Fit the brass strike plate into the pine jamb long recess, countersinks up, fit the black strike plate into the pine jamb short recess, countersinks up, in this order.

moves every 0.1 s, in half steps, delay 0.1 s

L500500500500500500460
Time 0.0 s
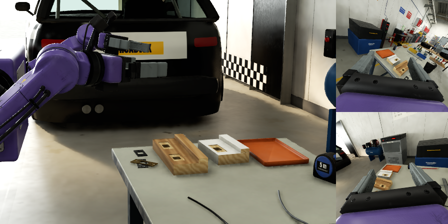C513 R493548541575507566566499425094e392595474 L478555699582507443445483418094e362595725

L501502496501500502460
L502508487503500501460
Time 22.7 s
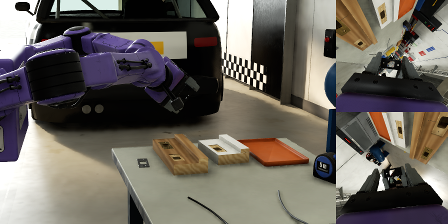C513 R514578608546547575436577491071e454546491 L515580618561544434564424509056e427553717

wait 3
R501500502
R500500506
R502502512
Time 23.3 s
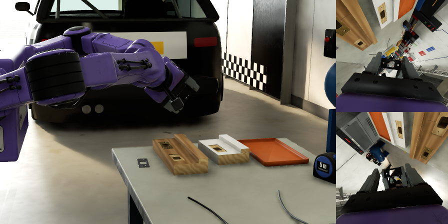C513 R514578608546547575436577491071e454546491 L515580617561544434564424509056e427553717

R501502516
R502504520
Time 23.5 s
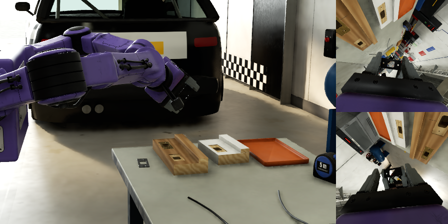C513 R514578610546547575436577491071e455546492 L515580617561544434564424509056e427553717

R502502520
R503502516
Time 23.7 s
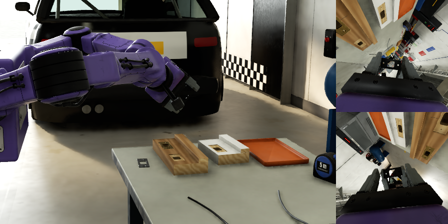C513 R514578612546547575436577491071e456545494 L515580618561544434564424509056e427553717

R501500510502500499500
R501500504
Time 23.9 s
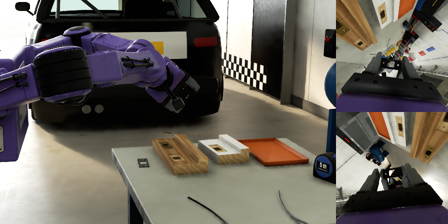C513 R514579613546547575436577491071e457545495 L515580618561544434564424509056e427553717

hold
hold
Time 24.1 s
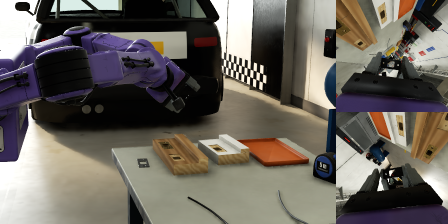C513 R514579613546547576436577491071e457545495 L515580618561544434564424509056e427553717

R500500500500500500460
R500500500500500500460
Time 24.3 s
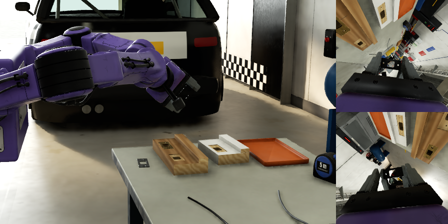C513 R515579613546546576437577491059e457545495 L515580617561544434564424509056e427553717

R500500500500500500460
R500500500500500500490
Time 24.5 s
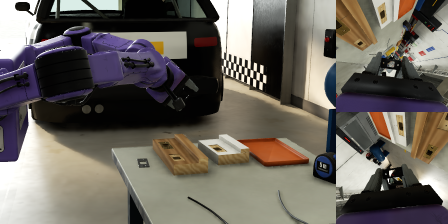C513 R515579613546546576436577491056e457545495 L515580618561544434564424509056e427553717

R500500500500500500490
R500500500500500500490
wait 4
L498500501500500500515
hold
hold
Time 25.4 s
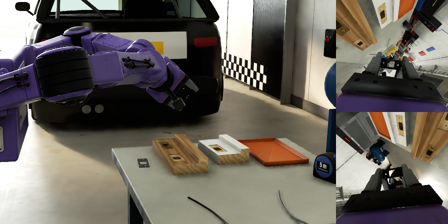C513 R515579613546546576436577491056e457545495 L515580618561544434564424509071e427553717

hold
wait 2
R499500496 L496496508
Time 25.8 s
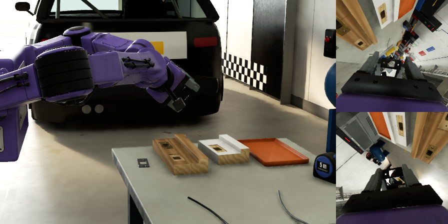C513 R515579613546546576436577491056e457545495 L515581618561544434564424509071e427553717

R499500492 L492494520
R499502485495498497500 L481488538
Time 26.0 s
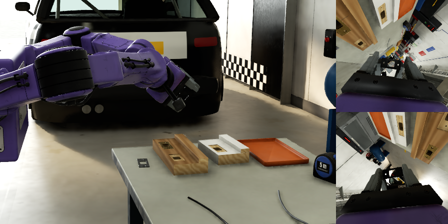C513 R515579613546547576436577491056e457545495 L515580618561544434564424509071e427553718

R498506482490494495500 L472484555
R494514483482490491500 L465482566506504498500
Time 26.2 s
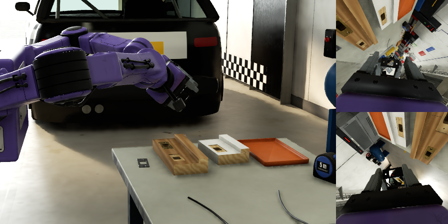C513 R515579611545548575438577489056e456545493 L513579623562544434564423509071e422554721

R491520486477488487500 L464484569511506496500
R490526489469484483500 L466486564521510493500
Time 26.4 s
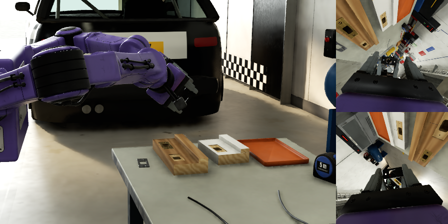C513 R514580610545550574440578484056e455545493 L510578628561544435563423507071e419554723

R490528489464482480500 L468490557529514491500
R487530487462480481500 L470494550536516488500
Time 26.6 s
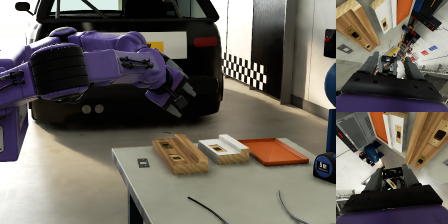C513 R513583609544556571447579470056e455543494 L507576635560548436561421498071e412554727

R487532487462480481500 L473498545540518487500
R487530487462480481500 L474498544542518486500
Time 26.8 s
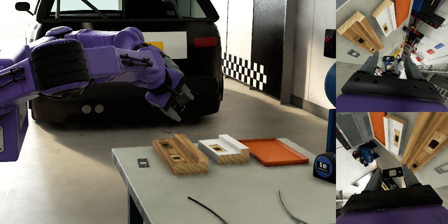C513 R512586608543561567454578458056e455541495 L504576639559553439557419485071e409554728

R487530487462480481500 L475498546542520486500
R487528487462480481500 L475498546540518487500
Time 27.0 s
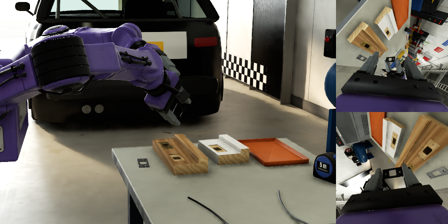C513 R511589607543566562462575446056e455539496 L502576643558558443552419472071e407553729

R487530487462480479500 L473498545540518487500
R487528487463480478500 L474496544540518487500
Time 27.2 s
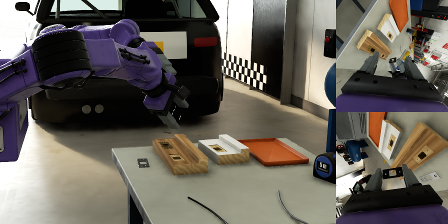C513 R510591605543570557470570436056e455537498 L500576647558562447547422459071e404553729

R487530487463480478500 L475496546542518486500
R489528487464482480500 L476498548542518486500
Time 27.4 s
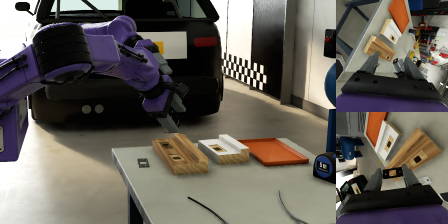C513 R509593605545572553477566429056e455536499 L498576650558565451542424450071e403552730

R489528487462482481500 L475496546542518486500
R489528487462480481500 L475496546540518487500
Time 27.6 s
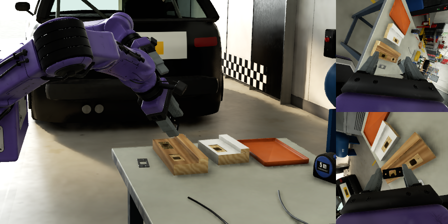C513 R508596603546575547485559421056e455534501 L496575654558568456536430439071e400552730

R489526487462480479500 L475496546540518487500
R491526484462480479500 L476496548540518487500
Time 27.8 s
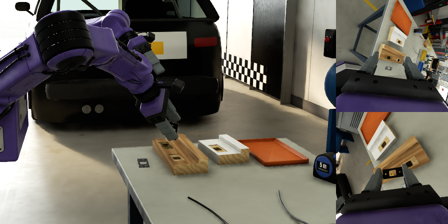C513 R507599602549578539496547412056e455530505 L493575659559571463528438426071e396552731

R491524484462480479500 L477496545542518486500
R490526482462480481500 L478494547542518486500
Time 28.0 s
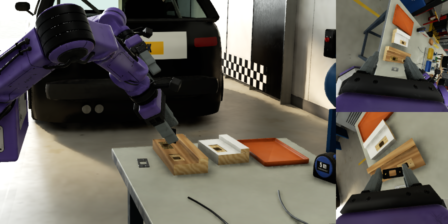C513 R506601601552579533504537407056e455527508 L491575664561573468521447418071e394553732

R491524480462480481500e494464540 L477494545542518486500
R491522480464482480500 L478494547540518487500
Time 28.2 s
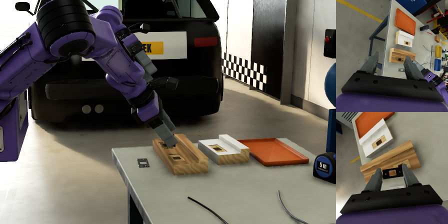C513 R505604599554579528512525404056e455524511 L489574668562574474514458410071e391554732

R491522480464482480500 L477494545540518487500
R492522482469484483500 L478494543536516488500
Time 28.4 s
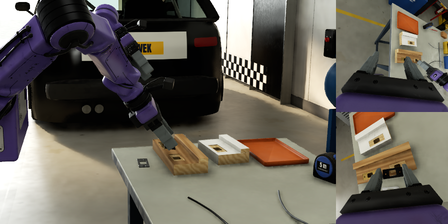C513 R504606597558578522518514403056e454521514 L487574672564574480507468405071e388555733

R495522485475486487500 L480494536532514489500
R496520489485492492500 L486496528525510492500
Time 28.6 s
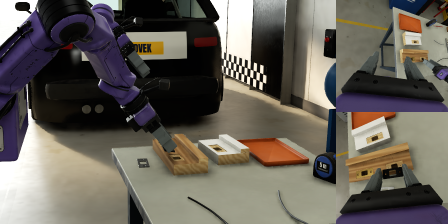C513 R504608596561577518523504403056e454519517 L485573676566574485502478402071e386557733

R498514494492496494500 L491498518517508494500
R499508498 L497498509510504497500
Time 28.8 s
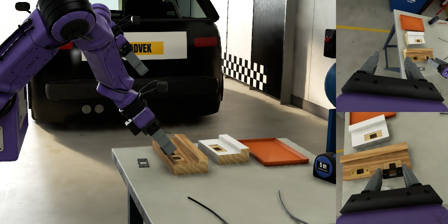C513 R504609595562577517525501403056e454519519 L484573677567573487498485401071e384558733

hold
hold
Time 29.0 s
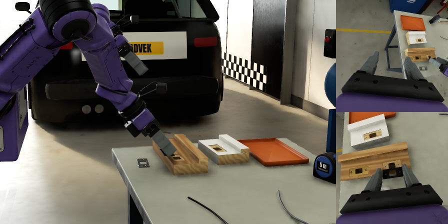C513 R504609595562577516525500403056e455519519 L484573678568573488497486401071e384558733

hold
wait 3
R507502502501500502500
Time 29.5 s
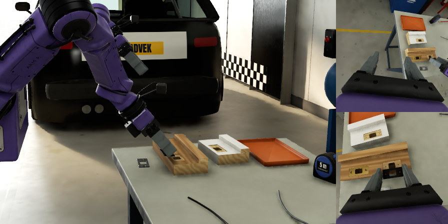C513 R504609595562577516525500403056e455519519 L484573678567573488498486401071e384558733

R516506503501500504500
R525510506
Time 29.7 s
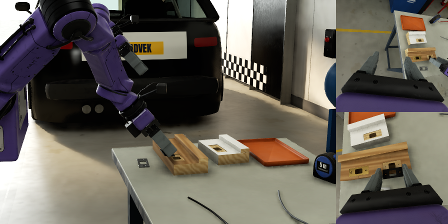C513 R504610595562577516525500403056e455519519 L484573678567573488498486401071e384558733

R530512507504500505500
R524512509
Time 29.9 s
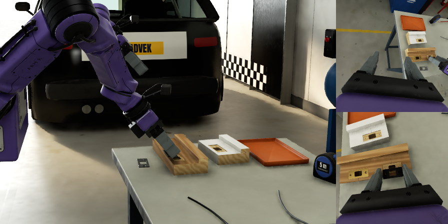C513 R507611596561578517525501403056e457521520 L484573678567573488498486401071e384558733

R516508505
R509506503
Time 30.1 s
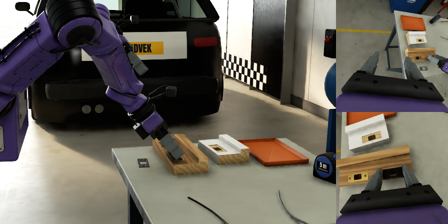C513 R509612597560578518525503403056e458522520 L484573678567573488498486401071e384558733

L498500501
R504502499
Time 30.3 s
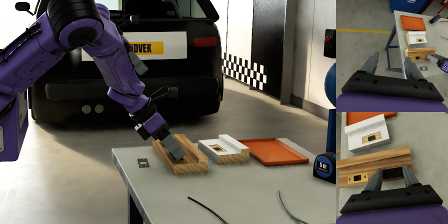C513 R510612597560578518525503403056e458522520 L484573678567573488498486401071e384558733

R504500499497500499500
R502500499496500499500
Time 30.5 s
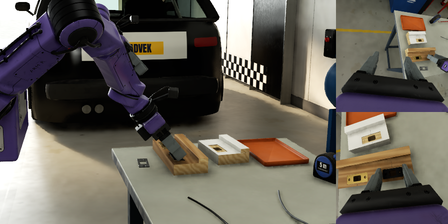C513 R510612597560578518525503403056e458523520 L484573678567573488498486401071e384558733

R500502500494500500500
R500500500496500499500
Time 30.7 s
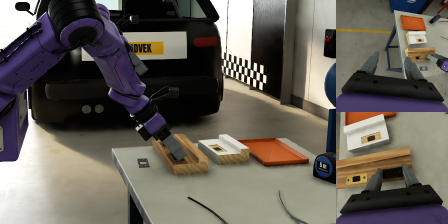C513 R510612597560578516525501403056e458522521 L484573678567573488498486401071e384558733

hold
hold
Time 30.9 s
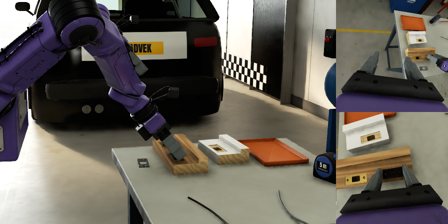C513 R510613597560578515525499403056e458522522 L484573678567573488498486401071e384558733

R500500500
hold
R500500500500500500510
hold
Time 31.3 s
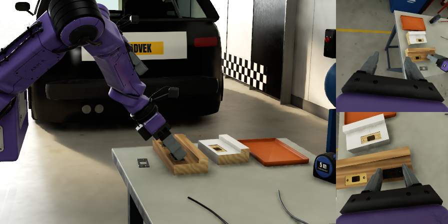C513 R510613597560578515525499403056e458522522 L484573678567573488498486401071e384558733

hold
hold
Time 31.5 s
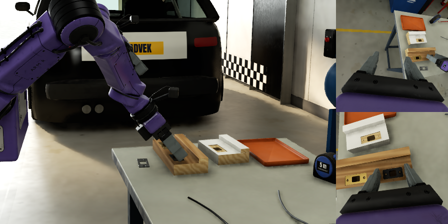C513 R510613597560578515525499403066e458522522 L484573678567573488498486401071e384558733

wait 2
R497490499
R493478498
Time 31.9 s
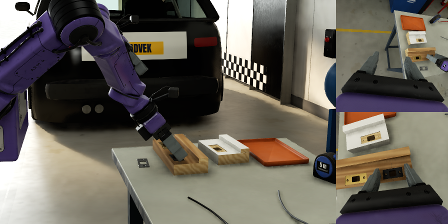C513 R510612597560578515525499403066e458522522 L484573678567573488498486401071e384558733

R480456492
R470438485
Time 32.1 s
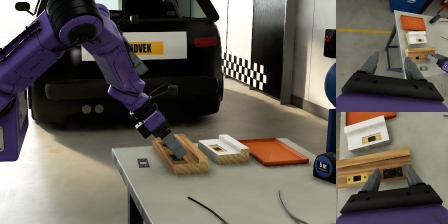C513 R509609596560578515525499403066e456520520 L484573678567573488498486401071e384558733

R454416475
R444406470
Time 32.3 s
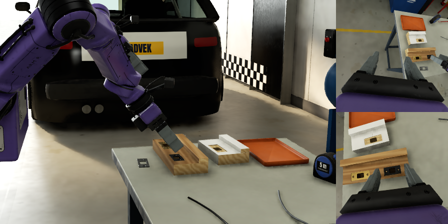C513 R506603594560578515525500403066e452518516 L484573678567573488498486401071e384558733

R439408467
R441418469
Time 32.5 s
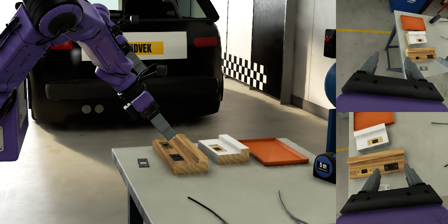C513 R502596592561578516525500403066e449516513 L484573678567573488498486401071e384558733

R455438477e457502447
R469458483e477508461
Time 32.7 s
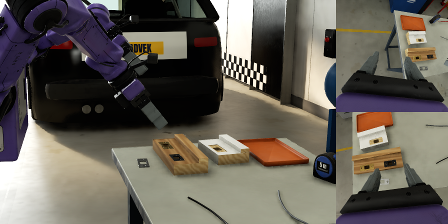C513 R495588589561578516525500403066e440514505 L484573678567573488498486401071e384558733

R484478490
hold
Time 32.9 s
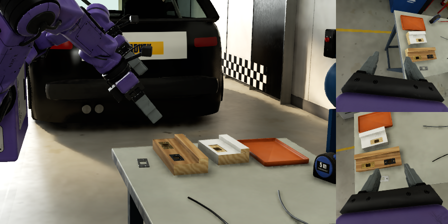C513 R494585588560578516525500403066e440515504 L484573678567573488498486401071e384558733

hold
hold
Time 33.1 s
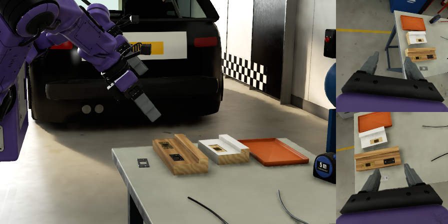C513 R493585588560578515525500403066e439515503 L484573678567573488498486401071e384558733

hold
hold
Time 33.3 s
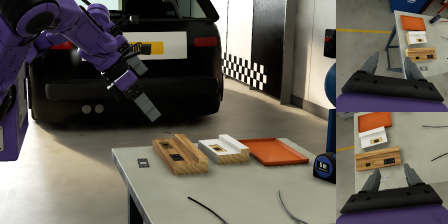C513 R493585588560578515525499403066e439515503 L484573678567573488498486401071e384558733

hold
hold
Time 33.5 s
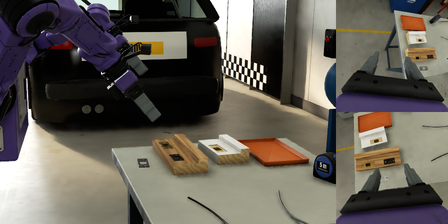C513 R493585588560578515525499403066e439515503 L484573678567573488498486401071e384558733

hold
hold
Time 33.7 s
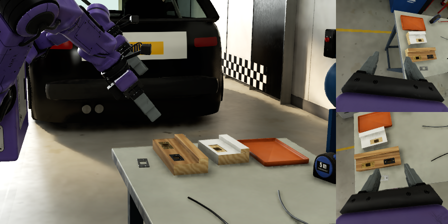C513 R493585588560578515525499403066e439515503 L484573678567573488498486401071e384558733

hold
hold
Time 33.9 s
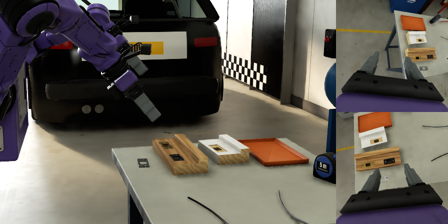C513 R493585588560578515525499403066e439515503 L484573678567573488498486401071e384558733

done
